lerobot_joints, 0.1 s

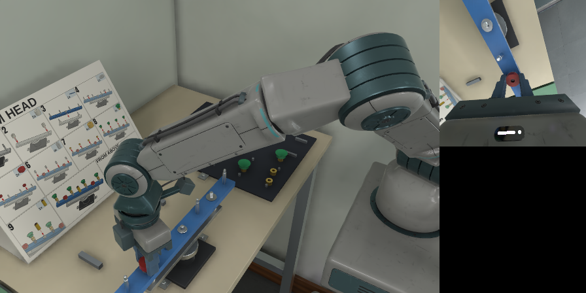R joints -75 47 -43 91 36 57 131, 445 409 109, 0 -1 -100, -94 34 0, 27. Torso joints 565. Base. Camera 97 761 738, 40 -69 -60, -86 -51 2
{"j1.pos": -74.7, "j2.pos": 47.0, "j3.pos": -42.7, "j4.pos": 90.8, "j5.pos": 35.9, "j6.pos": 57.1, "j7.pos": 130.9, "grip.pos": 24, "t1.pos": 565.4, "forward.pos": 0.0, "left.pos": 0.0, "turn_left.pos": 0.0}

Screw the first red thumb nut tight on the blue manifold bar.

{"j1.pos": -74.3, "j2.pos": 46.6, "j3.pos": -42.0, "j4.pos": 90.7, "j5.pos": 35.1, "j6.pos": 57.0, "j7.pos": 128.0, "grip.pos": 0, "t1.pos": 565.6, "forward.pos": 0.0, "left.pos": 0.0, "turn_left.pos": 0.0}
